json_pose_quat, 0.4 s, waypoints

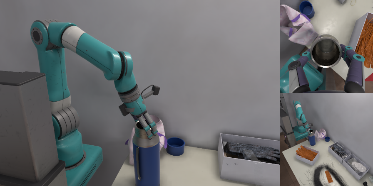R 52 -310 223, 27 -27 -93, -71 -71 0, 62, tips 0 -40 122, 10 36 123, -10 37 123. Camera -531 -458 566, 90 25 -35, 27 -96 0
{"arm": {"position": [0.052, -0.310, 0.223], "rotation": [0.075, 0.906, -0.376, 0.178], "gripper": 0.062, "thumb": [0.000, -0.040, 0.122], "index": [0.010, 0.036, 0.123], "middle": [-0.010, 0.037, 0.123]}}

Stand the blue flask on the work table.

{"arm": {"position": [0.051, -0.310, 0.222], "rotation": [0.074, 0.906, -0.376, 0.177], "gripper": 0.073, "thumb": [0.000, -0.045, 0.122], "index": [0.010, 0.044, 0.123], "middle": [-0.010, 0.042, 0.123]}}
